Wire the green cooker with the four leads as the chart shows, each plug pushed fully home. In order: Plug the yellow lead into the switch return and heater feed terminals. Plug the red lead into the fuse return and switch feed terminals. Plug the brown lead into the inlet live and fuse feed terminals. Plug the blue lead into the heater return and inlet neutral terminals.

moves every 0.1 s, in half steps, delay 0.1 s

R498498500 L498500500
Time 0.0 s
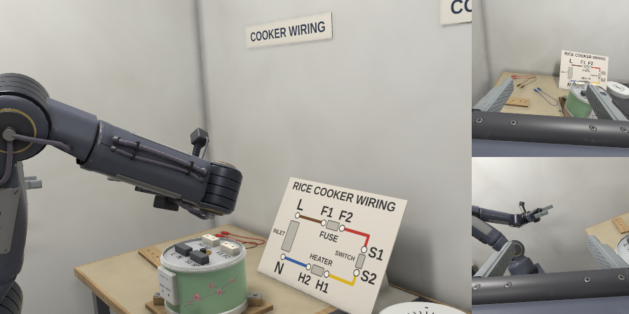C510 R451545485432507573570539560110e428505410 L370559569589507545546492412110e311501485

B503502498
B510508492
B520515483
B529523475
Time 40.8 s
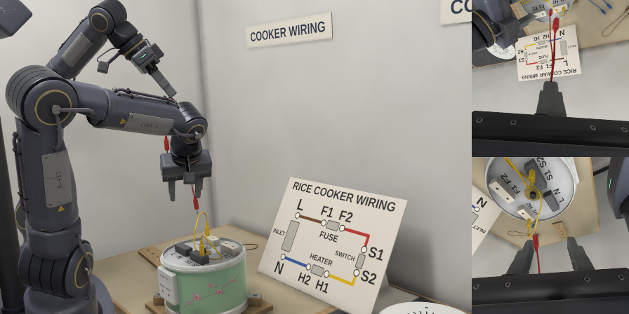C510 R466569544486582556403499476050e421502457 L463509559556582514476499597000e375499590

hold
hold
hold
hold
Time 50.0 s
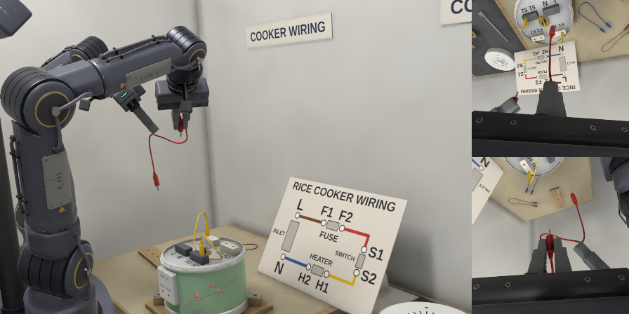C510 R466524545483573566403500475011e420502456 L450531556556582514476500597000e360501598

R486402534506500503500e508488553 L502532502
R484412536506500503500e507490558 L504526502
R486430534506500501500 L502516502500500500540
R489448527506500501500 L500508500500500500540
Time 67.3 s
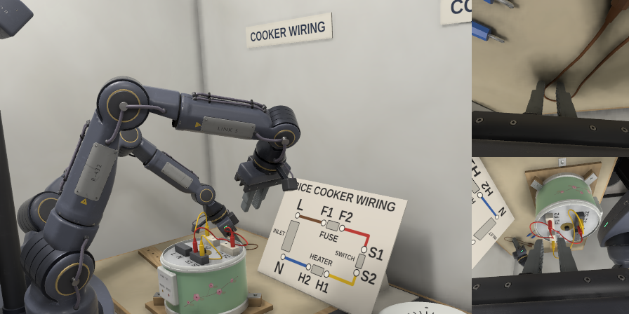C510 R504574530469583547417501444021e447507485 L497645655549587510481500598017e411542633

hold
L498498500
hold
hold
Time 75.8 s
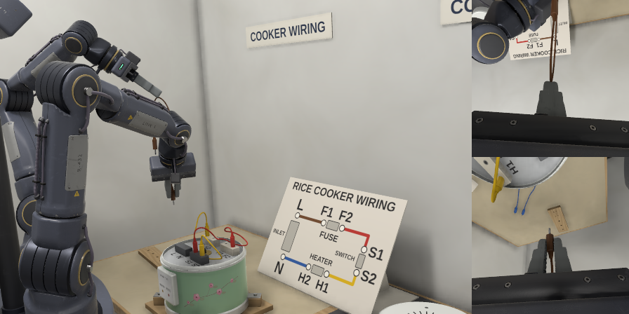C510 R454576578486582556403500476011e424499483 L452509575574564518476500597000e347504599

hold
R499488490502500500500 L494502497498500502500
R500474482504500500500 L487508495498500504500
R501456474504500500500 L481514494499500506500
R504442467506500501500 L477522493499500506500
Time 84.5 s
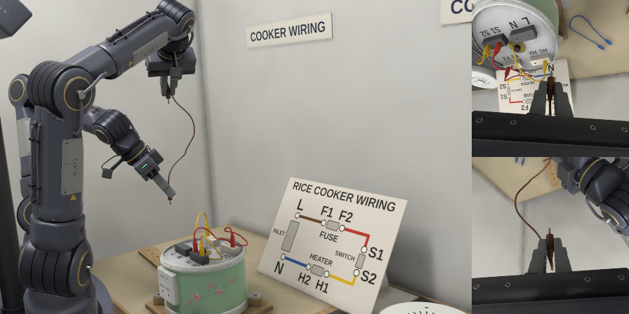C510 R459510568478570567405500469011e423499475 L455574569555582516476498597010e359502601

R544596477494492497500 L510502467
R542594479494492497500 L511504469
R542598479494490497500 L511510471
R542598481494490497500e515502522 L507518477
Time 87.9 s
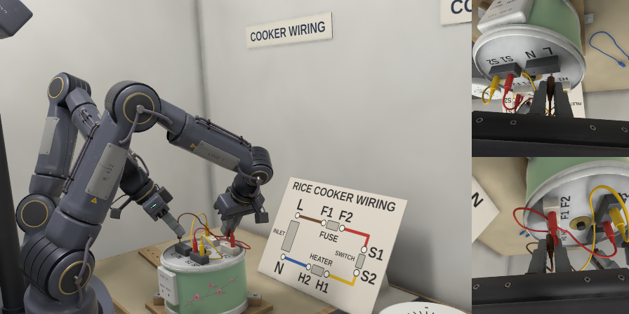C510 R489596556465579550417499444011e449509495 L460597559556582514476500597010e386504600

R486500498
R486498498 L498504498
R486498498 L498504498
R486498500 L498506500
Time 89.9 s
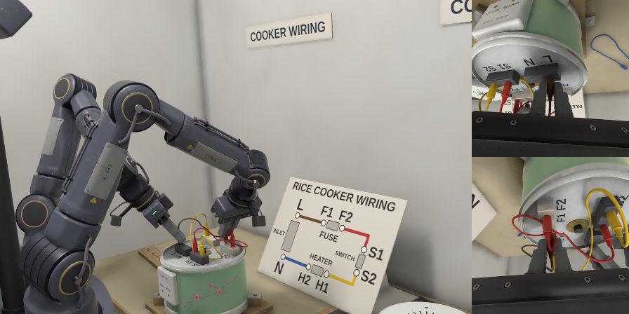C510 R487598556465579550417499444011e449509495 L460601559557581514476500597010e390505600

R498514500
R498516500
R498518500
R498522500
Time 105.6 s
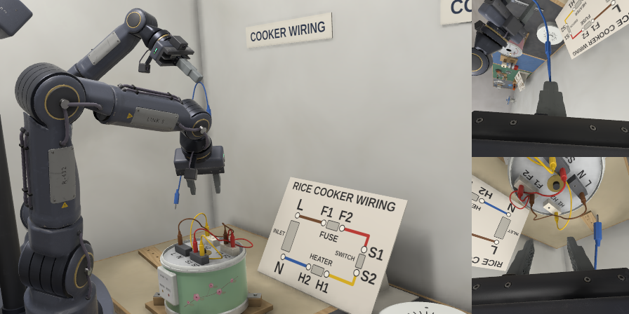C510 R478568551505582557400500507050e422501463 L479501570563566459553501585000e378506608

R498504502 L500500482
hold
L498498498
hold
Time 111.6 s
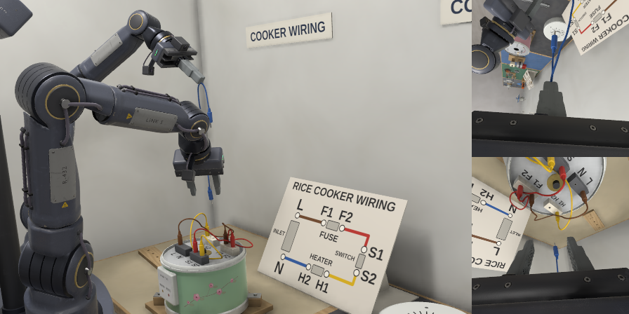C510 R478569552506582557401500510050e422500463 L480501566562564455558500581000e379506608

hold
hold
hold
hold
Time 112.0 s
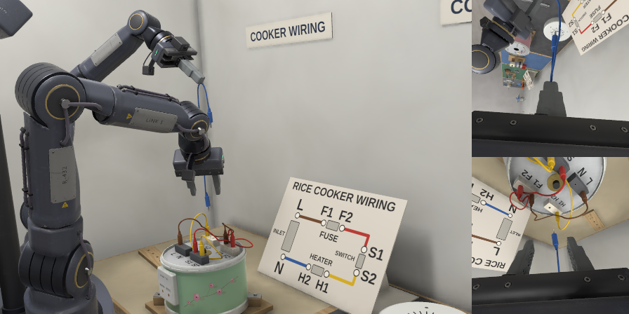C510 R478569552506582557401500510050e422500463 L480501566562564455558500581000e379506608

hold
hold
hold
hold
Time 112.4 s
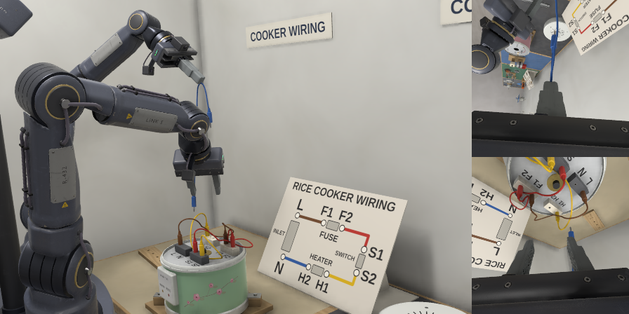C510 R478569552506582557401500510050e422500463 L480501566562564455558500581000e379506608

hold
hold
hold
hold
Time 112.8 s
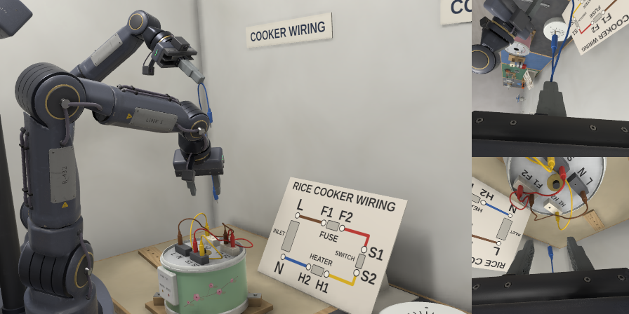C510 R478569552506582557401500510050e422500463 L480501566562564455558500581000e379506608

hold
hold
hold
hold
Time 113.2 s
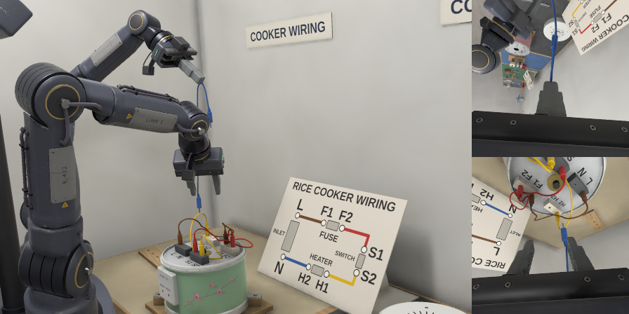C510 R478569552506582557401500510050e422500463 L480501566562564455558500581000e379506608

hold
hold
hold
hold
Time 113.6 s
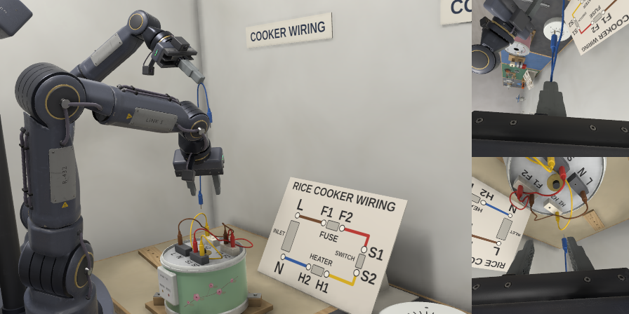C510 R478569552506582557401500510050e422500463 L480501566562564455558500581000e379506608

hold
hold
hold
hold
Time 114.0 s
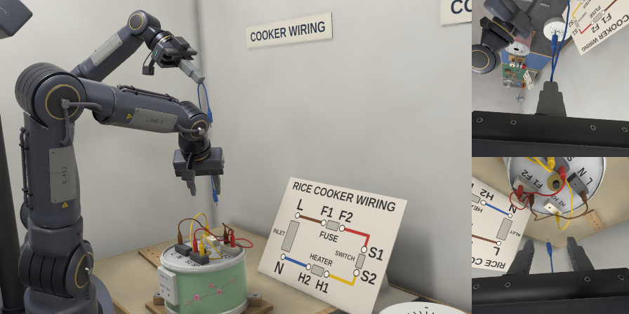C510 R478569552506582557401500510050e422500463 L480501566562564455558500581000e379506608

hold
hold
hold
hold
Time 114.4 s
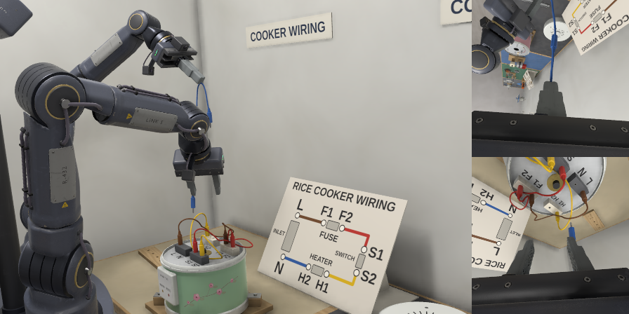C510 R478569552506582557401500510050e422500463 L480501566562564455558500581000e379506608

hold
hold
hold
hold
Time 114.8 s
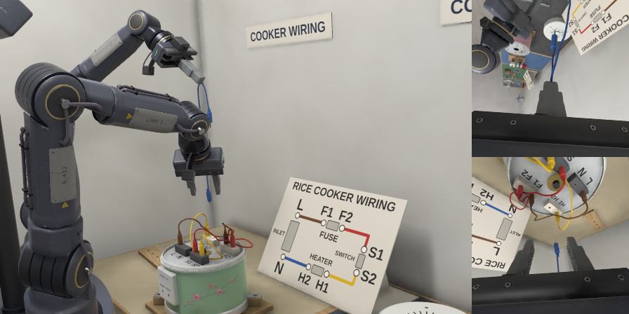C510 R478569552506582557401500510050e422500463 L480501566562564455558500581000e379506608

hold
hold
hold
hold
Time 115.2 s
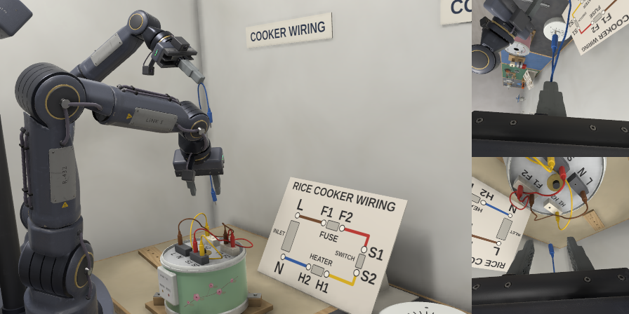C510 R478569552506582557401500510050e422500463 L480501566562564455558500581000e379506608

hold
hold
hold
hold
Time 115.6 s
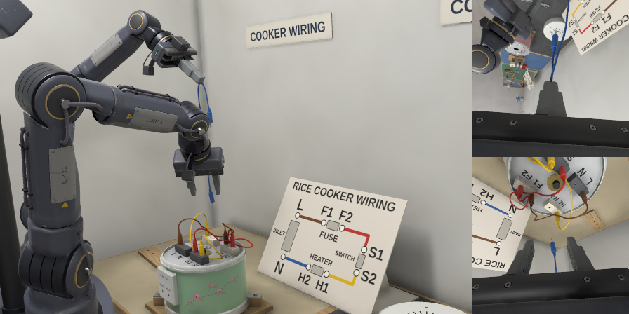C510 R478569552506582557401500510050e422500463 L480501566562564455558500581000e379506608

hold
hold
hold
hold
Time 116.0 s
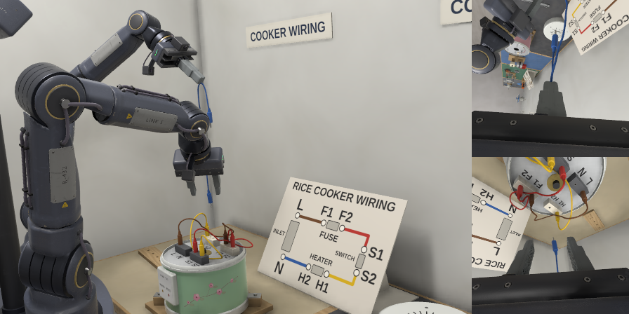C510 R478569552506582557401500510050e422500463 L480501566562564455558500581000e379506608

hold
hold
hold
hold
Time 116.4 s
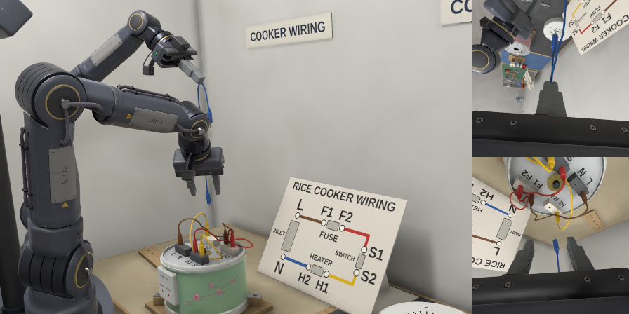C510 R478569552506582557401500510050e422500463 L480501566562564455558500581000e379506608

hold
hold
hold
hold
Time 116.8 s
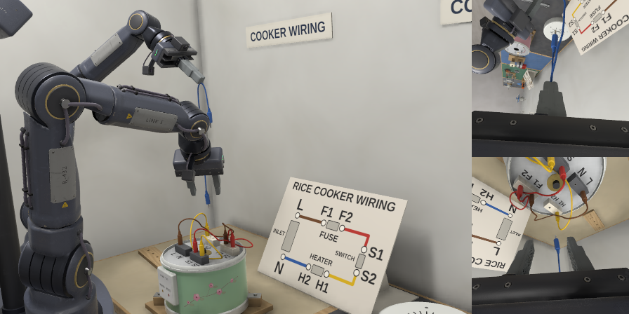C510 R478569552506582557401500510050e422500463 L480501566562564455558500581000e379506608

hold
hold
hold
hold
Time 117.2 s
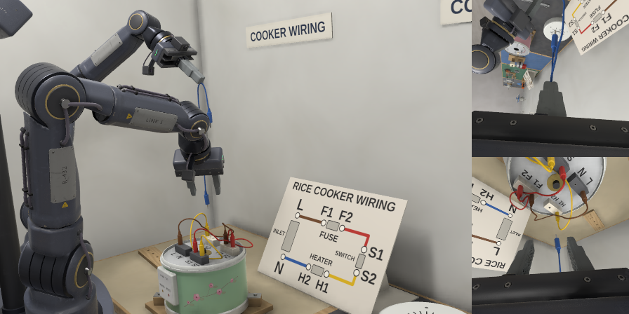C510 R478569552506582557401500510050e422500463 L480501566562564455558500581000e379506608

hold
hold
hold
hold
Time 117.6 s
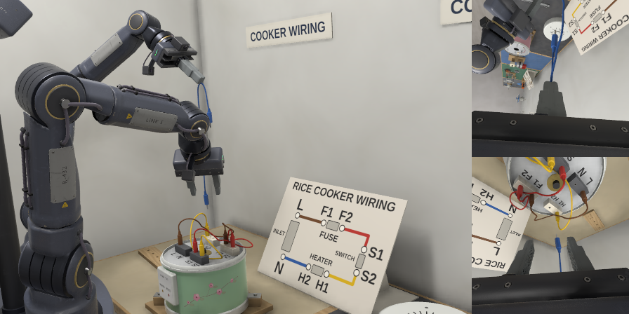C510 R478569552506582557401500510050e422500463 L480501566562564455558500581000e379506608

hold
R494514521
R489528546500502498483
R490538570500502496500e510492569
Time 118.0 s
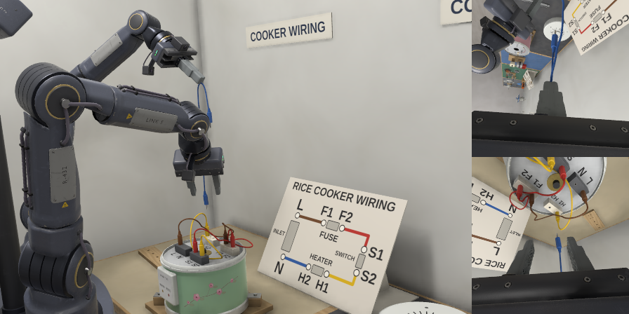C510 R478570553506582557401500510050e422500464 L480501566562564455558500581000e379506608

R493536575
R496528567502500496500
R499518548
R501506524
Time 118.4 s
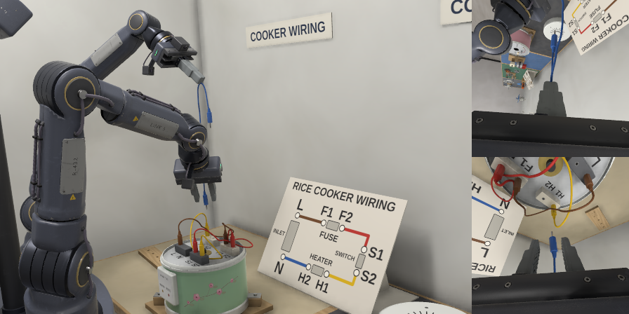C510 R477577567508582557401502511033e425499478 L480501566562564455558500581000e379506608

hold
R498498498500500498500
R498498498500500498468
hold
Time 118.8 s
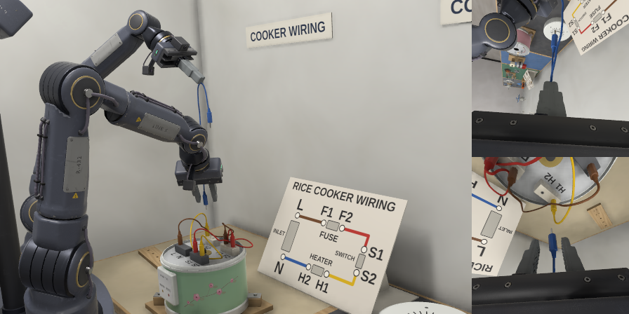C510 R477578571509582557401503511033e425499482 L480501566562564455558500581000e379506608

hold
hold
hold
hold
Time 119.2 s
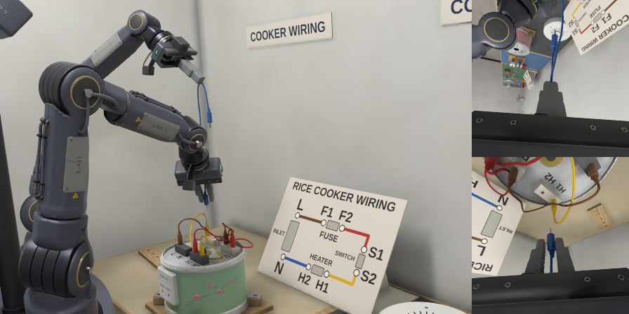C510 R477578571509582557401504511012e425499482 L480501566562564455558500581000e379506608

hold
hold
R497486490 L494506503502504500500
R498472482502500502500 L491516507502506502500
R497454472504500502500 L487526512505510506500
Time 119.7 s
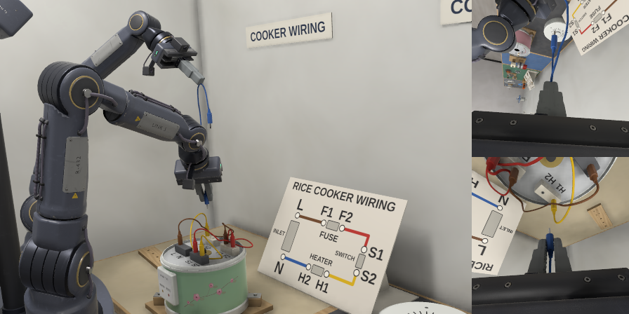C510 R477577570509582557401504511011e425499481 L479502567561565455560500580000e379506608

R496442466506500501500 L486534516507512505500
R495426458 L484544520507512505500
R495412454504498502500 L480550522507512507500
R495402456506498501500 L480556522507512507500
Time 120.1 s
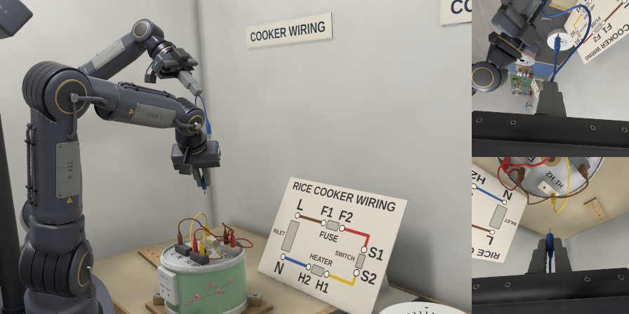C510 R476564562509580560401502511011e423499470 L477511571555569453566499575000e377506610

R497400460506500501500 L482558520507512507500
R498400468504500502500 L486560518507512505500
R499396474504500502500 L488562515507512505500
R500392482506500499500 L491564511509512507500e500508514
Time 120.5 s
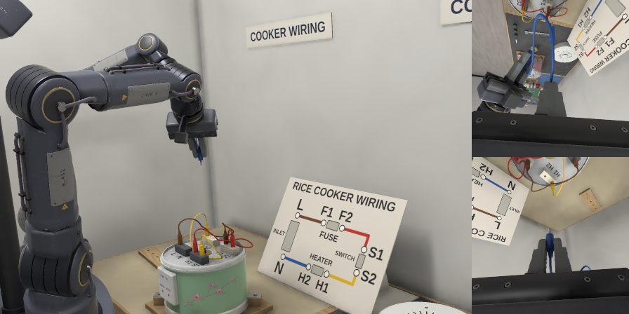C510 R476543555507577563401501511011e421501459 L474523575548573452572499569000e373507612

R501394492506500499500 L493562507509512507500
R502394504506500501500 L496564502507512507500
R504394514506500501500 L498564500507512507500
R505394526506498501500 L500556498507512507500
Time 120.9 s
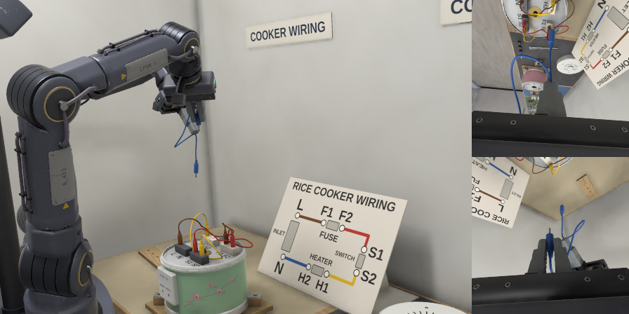C510 R477521554507575566401500511011e421501460 L473537576539578452578499563000e374508614

R504400532506498501500e511488575 L499544494507512505500
R504412534506500501500 L499534494504510504500
R504426532506500499500 L499524494504506502540
R505448524 L498510496502504502540
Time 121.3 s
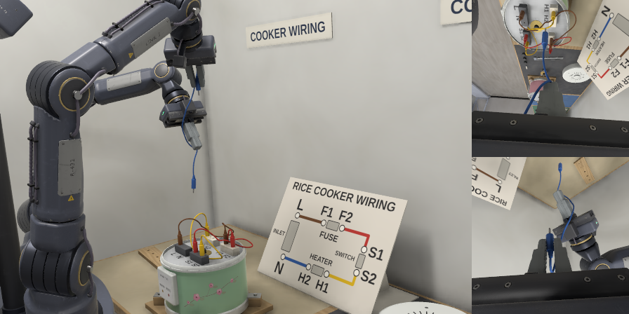C510 R478502560506572569401499510011e423499474 L473546575533581452583500556000e377510616

R504462518504500500500 L496504500502502502540
R501480508 L487510514500500500540
R498492502 L479524527500500500532
L481556526
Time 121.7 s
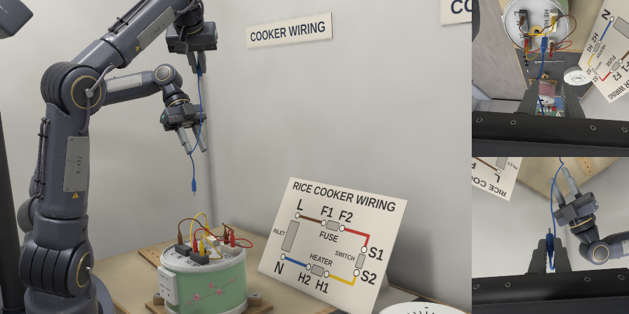C510 R479495563506571570401499510011e426499482 L472548577532582452583500556039e377510617

L490588515500500500500
L500594498
L506582485
L504548485
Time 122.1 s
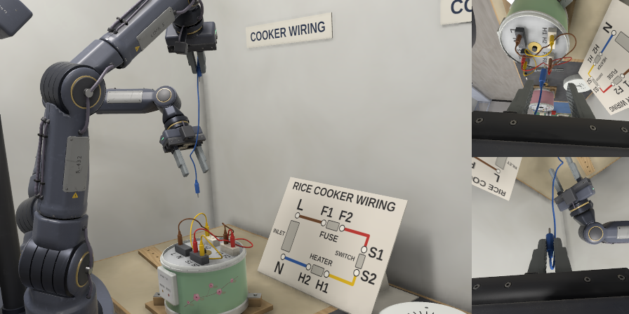C510 R479495564506571570401499510011e426499482 L471565579532582452583500555050e374511618

hold
L498498498
hold
hold
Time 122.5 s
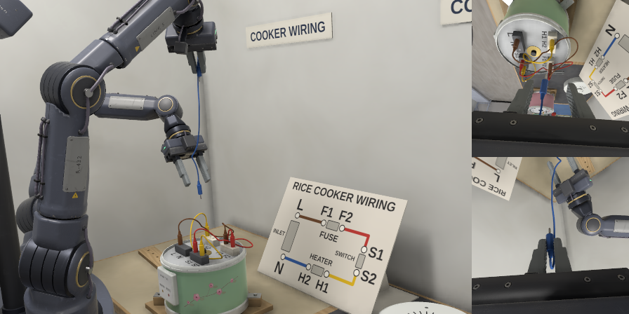C510 R479495563506571570401499510011e426499482 L471569578532582452583500555050e376511619

hold
hold
hold
hold
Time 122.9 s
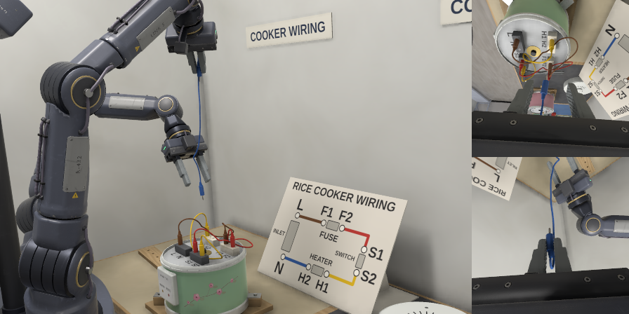C510 R479495563506571570401499510011e426499482 L471569578532582452583500555050e376511619

hold
hold
hold
hold
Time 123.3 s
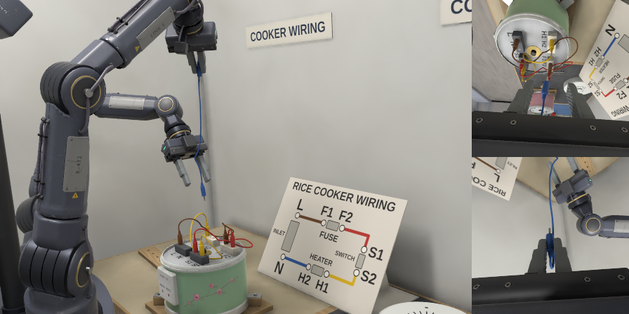C510 R479495563506571570401499510011e426499482 L471569578532582452583500555050e376511619

hold
hold
hold
hold
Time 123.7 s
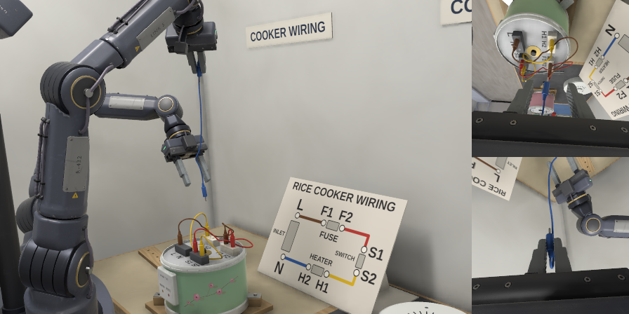C510 R479495563506571570401499510011e426499482 L471569578532582452583500555050e376511619

hold
hold
hold
hold
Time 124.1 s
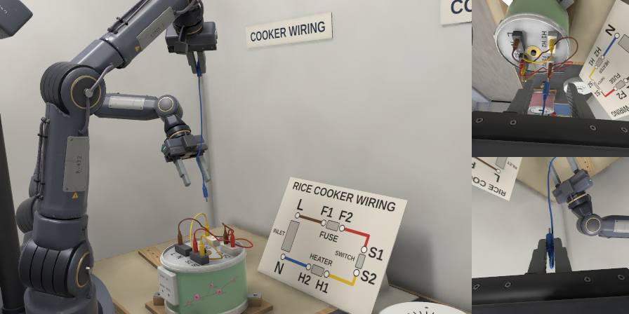C510 R479495563506571570401499510011e426499482 L471569578532582452583500555050e376511619

hold
hold
hold
hold
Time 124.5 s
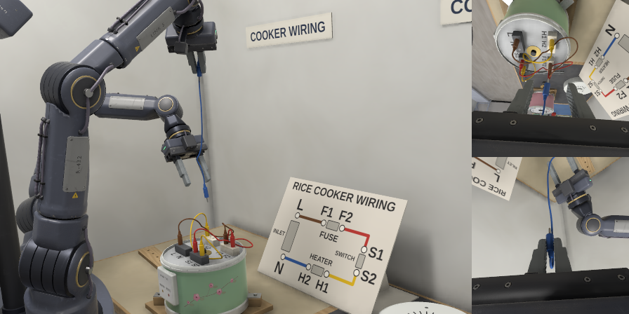C510 R479495563506571570401499510011e426499482 L471569578532582452583500555050e376511619

hold
hold
hold
hold
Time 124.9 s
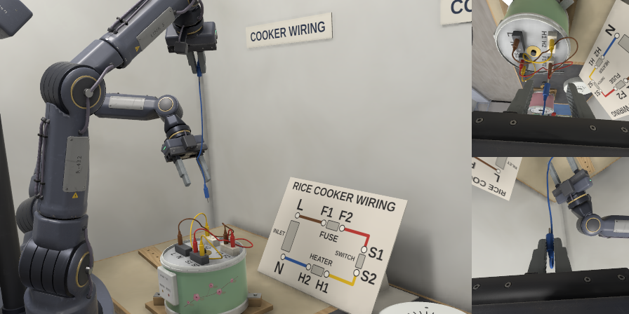C510 R479495563506571570401499510011e426499482 L471569578532582452583500555050e376511619

hold
hold
hold
hold
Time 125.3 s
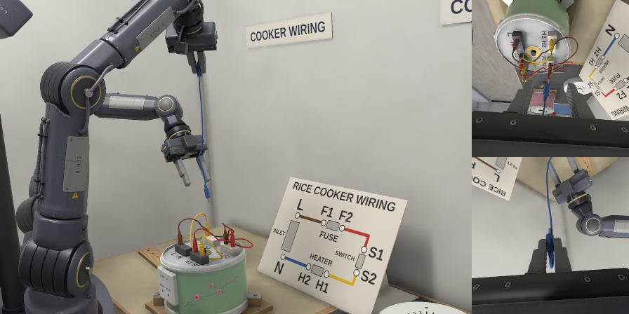C510 R479495563506571570401499510011e426499482 L471569578532582452583500555050e376511619

hold
hold
L513512470500500496487
L526524443499498494482
L531526434499498492500
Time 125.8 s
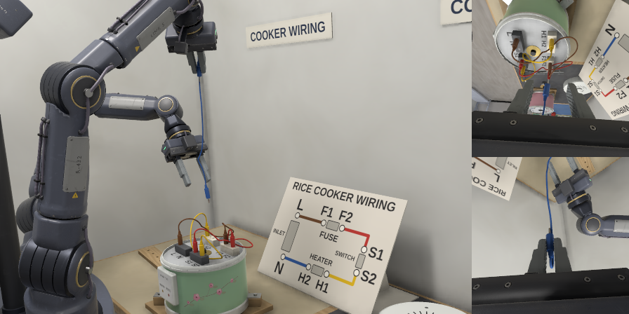C510 R479495563506571570401499510011e426499482 L472570576533582452583499555050e377512619

L526516449499498492500
L515508470
R496498498 L505502487
hold
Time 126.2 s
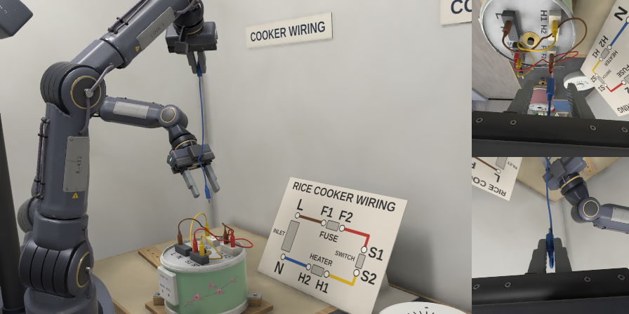C510 R479495563506571570401499510011e426499482 L478574566537580452583496556049e384513619

L498498500500500500466
hold
hold
hold
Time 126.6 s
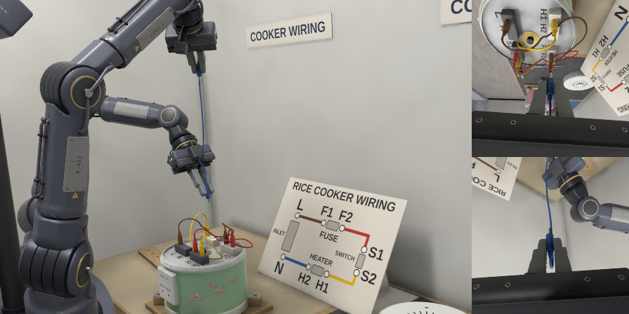C510 R479495563506571570401499510011e426499482 L478574566537580452582496556011e384513619

hold
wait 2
R487520493498496500500 L502510498502500500500
R476544487494490501500 L506522497502500502500
R463570480490482499500 L507536495504500504500
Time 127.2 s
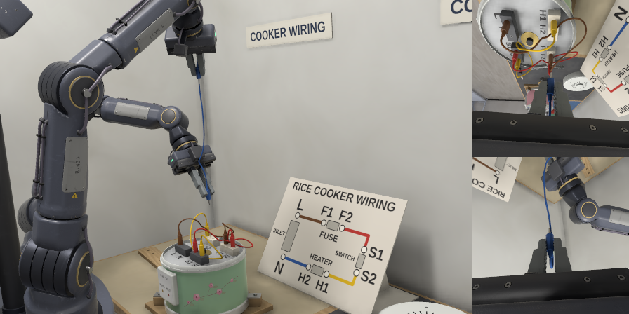C510 R478498563505572570400499508011e425499481 L479575566536580453583496556010e384513619

R457590475488478499500 L506546497505500506500
R451602473486476500500 L504556498505500506500e533518510
R452600471486476500500 L502558500507500505500
R457586475484476498500 L500552500
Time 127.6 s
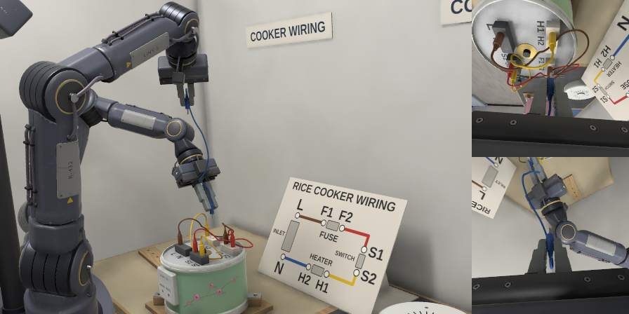C510 R469517558495577563400499493011e422499469 L480585565533583455583497556010e390516621

R463574478486476498500 L498544500504500504500
R470554483488480499500 L498532500
R479540488492486501500 L498524500
R489520493494492501500
